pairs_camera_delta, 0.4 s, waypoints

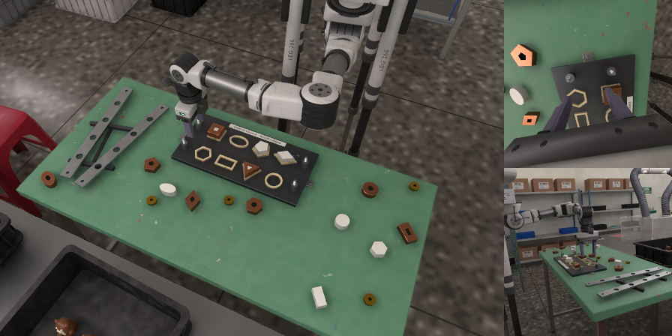R -172 -130 1228, 0 58 82, 36 -76 54, 62. Base. Camera 1023, 0 -58 -81

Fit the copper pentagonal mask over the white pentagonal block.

position x=-121 y=+71 z=-29 rotation rx=-0.6 ry=-3.4 rz=-4.6 | base forward=+0 left=+0 turn_left=+0.0
